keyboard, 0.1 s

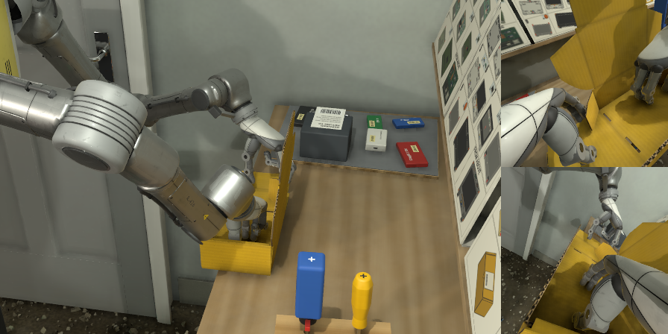R -21 861 1082, 1 100 0, 34 0 94, 50, tips 13 18 134, 26 84 135, 7 84 135, -11 44 71. L 26 837 1280, -6 95 -29, -94 4 35, 54, tips 13 -17 134, 26 -87 136, 7 -87 135, -11 -43 71. Base. Camera 880, 0 53 85, 100 1 0

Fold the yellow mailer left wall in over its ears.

L> a8 s8 e1 l1 z4
